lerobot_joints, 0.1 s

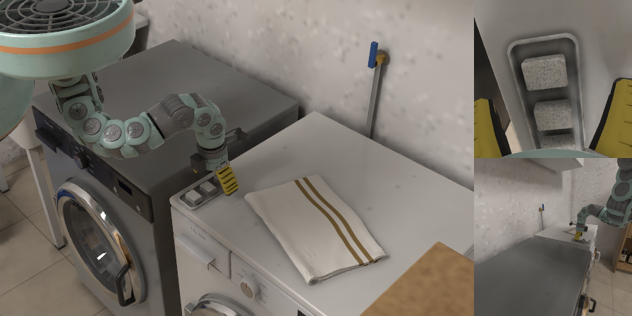R joints 32 4 29 27 65 -36 -15, 472 -227 27, 8 2 -100, 0 -100 -2, 79. Torso joints 677. Camera -248 -1064 958, 54 57 -62, 72 -69 -1
{"j1.pos": 32.1, "j2.pos": 4.1, "j3.pos": 29.2, "j4.pos": 26.8, "j5.pos": 65.1, "j6.pos": -35.7, "j7.pos": -15.4, "grip.pos": 91, "t1.pos": 677.3}

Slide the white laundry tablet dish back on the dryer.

{"j1.pos": 29.4, "j2.pos": 3.5, "j3.pos": 29.0, "j4.pos": 25.9, "j5.pos": 63.1, "j6.pos": -34.5, "j7.pos": -16.7, "grip.pos": 90, "t1.pos": 677.3}
